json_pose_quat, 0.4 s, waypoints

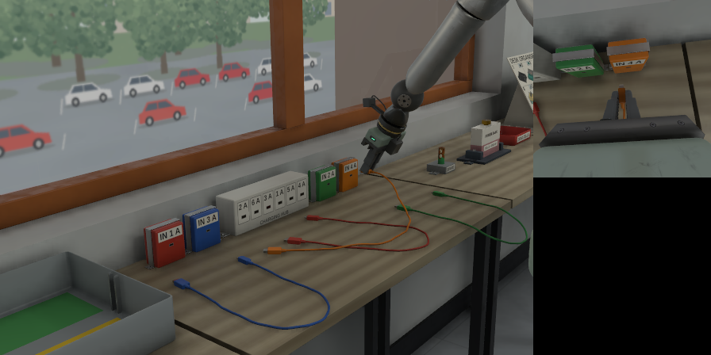R 652 -115 827, 50 -2 -87, -3 -100 0, 12. Base. Camera -221 1237 1255, 65 -71 -27, -75 -66 -4
{"arm": {"position": [0.652, -0.115, 0.827], "rotation": [0.006, 0.966, -0.015, 0.258], "gripper": 0.012}, "base": [0.000, 0.000, 0.000]}

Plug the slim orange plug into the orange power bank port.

{"arm": {"position": [0.679, -0.134, 0.802], "rotation": [0.005, 0.966, -0.014, 0.259], "gripper": 0.000}, "base": [0.000, -0.001, 0.000]}
